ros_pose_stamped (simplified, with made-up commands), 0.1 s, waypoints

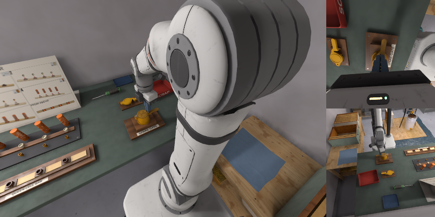R 397 -38 108, -1 0 -100, -98 -19 1, 2. Camera -8 107 562, 59 -33 -73, -49 -87 0
pose: {position: {x: 0.3971, y: -0.0375, z: 0.1081}, orientation: {x: 0.771, y: -0.636, z: -0.002, w: 0.005}}
gripper: {position: 0.0016}

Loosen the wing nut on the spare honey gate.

pose: {position: {x: 0.3976, y: -0.0369, z: 0.1086}, orientation: {x: 0.912, y: -0.411, z: -0.002, w: 0.000}}
gripper: {position: 0.0002}
